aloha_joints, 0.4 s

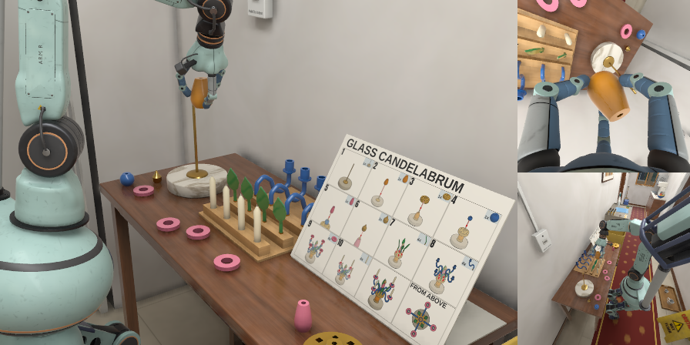R joints 37 -11 112 31 80 -114, 308 -87 322, 13 40 -91, 33 85 42, 50, tips 0 -32 146, 29 17 146, -29 17 147. Torso joints 175. Base. Camera -538 -1146 669, 65 66 -38, 71 -70 -1
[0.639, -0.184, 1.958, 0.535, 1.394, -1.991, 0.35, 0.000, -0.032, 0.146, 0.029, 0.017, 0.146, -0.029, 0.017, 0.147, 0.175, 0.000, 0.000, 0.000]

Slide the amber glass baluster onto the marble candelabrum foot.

[0.340, -0.125, 1.871, 0.543, 1.335, -1.864, 0.25, 0.000, -0.026, 0.145, 0.020, 0.014, 0.143, -0.020, 0.013, 0.144, 0.175, 0.000, 0.000, 0.000]
